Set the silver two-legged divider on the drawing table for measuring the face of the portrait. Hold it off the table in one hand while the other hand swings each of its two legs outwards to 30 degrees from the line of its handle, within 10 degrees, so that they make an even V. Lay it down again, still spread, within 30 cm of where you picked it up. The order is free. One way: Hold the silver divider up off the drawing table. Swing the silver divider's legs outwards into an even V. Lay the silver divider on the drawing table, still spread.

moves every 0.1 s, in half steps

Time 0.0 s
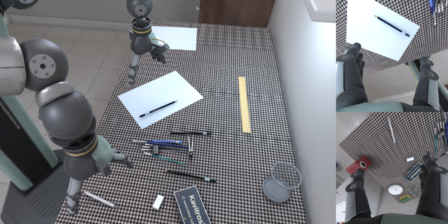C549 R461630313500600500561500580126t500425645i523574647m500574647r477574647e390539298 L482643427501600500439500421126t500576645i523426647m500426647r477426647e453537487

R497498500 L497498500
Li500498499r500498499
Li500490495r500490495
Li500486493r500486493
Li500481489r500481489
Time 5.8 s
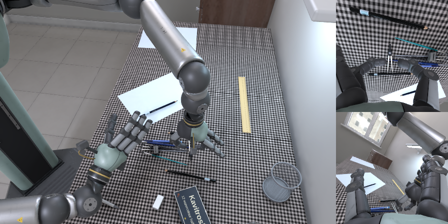C549 R471636362539467586566444449126t500425645i523574647m500574647r477574647e364629291 L519676364500600500401500512022t500520629i523398629m500481630r477398629e479578421

hold
R496496498 L494496500
hold
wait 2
L500512503500496500500
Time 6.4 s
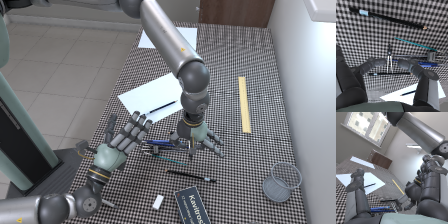C549 R471635362539467586566444449126t500425645i523574647m500574647r477574647e364629291 L518676364500600500401500512022t500520629i523398629m500481630r477398629e479578421

L503526506500494500500
L504536507500494500500
L503536506499494499500
L501534504499494499500
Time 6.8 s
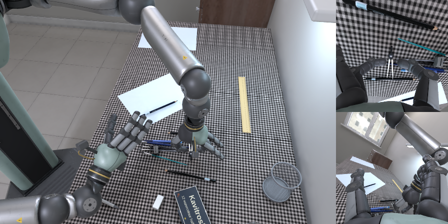C549 R471635362539467586566444449126t500425645i523574647m500574647r477574647e364629291 L520683366500600500400500508022t500520629i523398629m500481630r477398629e479583420

L501528501
L499522501
L497516500500500500500
hold
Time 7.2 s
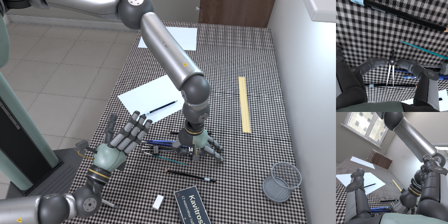C549 R471635362539467586566444449126t500425645i523574647m500574647r477574647e364629291 L520688366500600500400500506021t500520629i523398629m500481630r477398629e478586419

R497498500 Lm500500501
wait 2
L497504500t500499501
L499504499t500496501m500504501
L499502499
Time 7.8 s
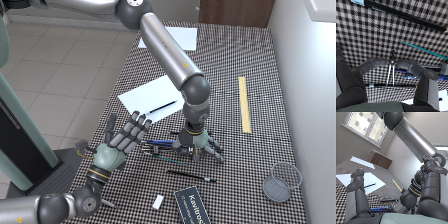C549 R470635362539467586566444449126t500425645i523574647m500574647r477574647e364629291 L520688366500600500400500506019t500519628i523398629m500482630r477397629e478586418

Lt500496501m500504501
Lm500504501
Lt500497501m500504501
Lt500497500m500504500
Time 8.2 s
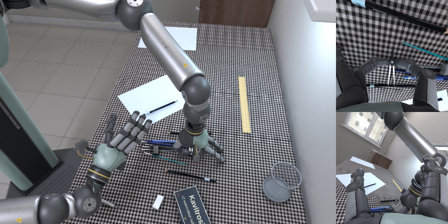C549 R471635362539467586566444449126t500425645i523574647m500574647r477574647e364629291 L521688365500600500400500506011t500516629i523397629m500487630r477397629e478586418

Lt500500499m500502499
Lt500497497i500504503m500507496r500504504
Lt500493496i500506505m500513493r500506505
Lt500492495i500506505m500514492
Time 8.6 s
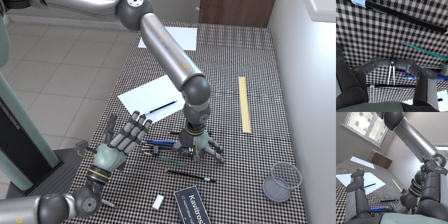C549 R471635362539467586566444449126t500425645i523574647m500574647r477574647e364629291 L521688365500600500400500506008t500515628i523399630m500489629r477398630e478586418

Lt500491496i500506505m500514493r500506505
L494500503i500506505r500506505
L494488503t500491496i500506505r500506505
L493474504i500506505m500514492r500506505
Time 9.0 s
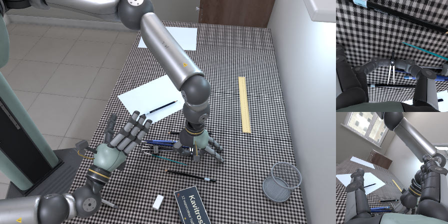C549 R471635362539467586566444449126t500425645i523574647m500574647r477574647e364629291 L521688365501600499400501506007t500514628i523401632m500489630r477400631e478585419

L490452504497504506500i500506505r500506505
L486436505491508505500i500507505r500507505e511462530
L480422508487516507500
L473414512483522511500i500507504r500505504
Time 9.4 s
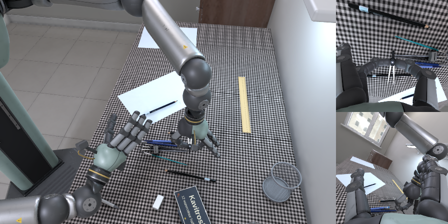C549 R471635362539467586566444449126t500425645i523574647m500574647r477574647e364629291 L518675366497600494401498513007t500514628i523410639m500489630r477409639e480578427

L470414511478524512500i500506504r500505503
L470418511477524510500i500506503
L470422511477524510500
L468424510476524509500r500503502
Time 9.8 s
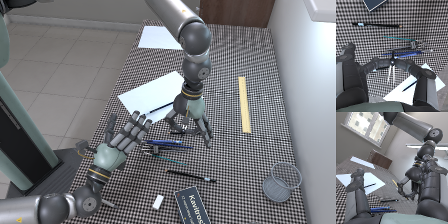C549 R471635362539467586566444449126t500425645i523574647m500574647r477574647e364629291 L512658369487597479405494531007t500514628i523417643m500489630r477414642e480572443

L467424511474524507500i500504502m500515491r500503501
L468426513474524507500
L468426513474524507500e489482548
L468426510473524506500i500502501r500504502e488482546
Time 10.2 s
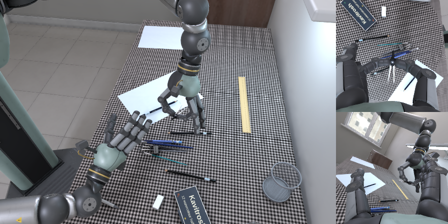C549 R471635362539467586566444449126t500425645i523574647m500574647r477574647e364629291 L506644371478592466412496547007t500514628i523420645m500489630r477418643e478568456

L468426510471522504500
L468428513471522504500
L468426513470522503500
R499498501501500499500 L467428511472520502500
